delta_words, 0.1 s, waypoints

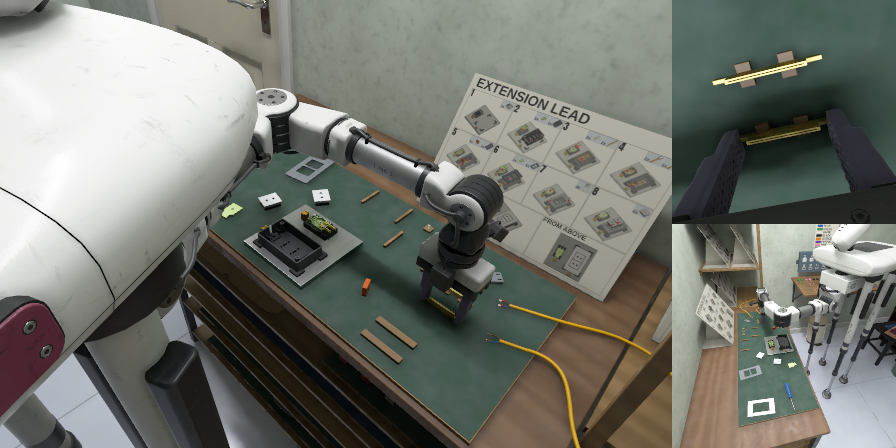R 200 608 501, -1 100 1, 71 2 -71, 61. Base. Camera 636, 2 65 76, 100 -2 0

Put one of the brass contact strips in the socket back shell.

R right 0 tipaway 0 close 37 B500500500
